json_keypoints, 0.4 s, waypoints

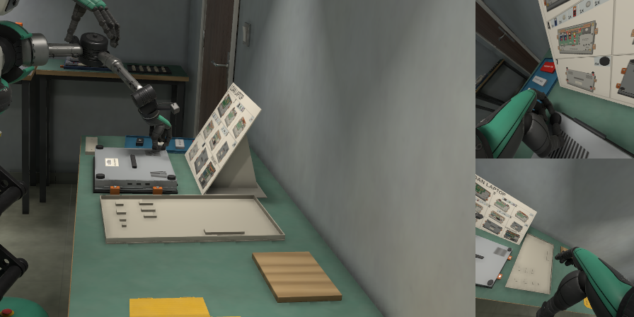R 437 -196 443, 0 0 -100, 100 0 0, 96, tips 15 -12 123, 21 106 124, 4 106 125, -13 107 122, -28 104 102. L 550 283 40, 0 0 -100, -32 -95 0, 9, tips 17 -29 106, 18 -64 108, 7 -43 69, -10 -40 61, -21 -40 55. Base. Camera 895 -1899 658, -4 96 -27, 99 6 8
{"right": {"points": [437.4, -195.8, 563.1, 379.4, -195.8, 443.1, 495.4, -195.8, 443.2], "thumb": [15.0, -12.0, 123.1], "index": [21.1, 105.6, 124.2], "middle": [3.9, 106.3, 125.3], "ring": [-12.5, 106.7, 121.6], "little": [-28.1, 104.4, 102.2]}, "left": {"points": [549.8, 282.5, 160.2, 545.2, 268.7, 40.2, 554.6, 296.4, 40.2], "thumb": [17.2, -29.3, 106.3], "index": [18.0, -63.9, 107.6], "middle": [6.5, -43.2, 68.8], "ring": [-9.8, -40.1, 60.9], "little": [-21.2, -39.6, 55.4]}, "base": [0.0, 0.0, 0.000]}

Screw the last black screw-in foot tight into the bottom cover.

{"right": {"points": [437.9, -195.8, 562.9, 379.8, -195.8, 442.9, 495.8, -195.7, 442.9]}, "left": {"points": [552.4, 284.1, 159.8, 543.1, 280.7, 39.8, 561.8, 287.8, 39.9], "thumb": [18.4, -40.0, 101.2], "index": [19.9, -52.8, 102.4], "middle": [6.5, -43.2, 64.9], "ring": [-9.7, -41.0, 57.1], "little": [-21.3, -40.7, 52.7]}, "base": [0.1, -0.2, 0.000]}
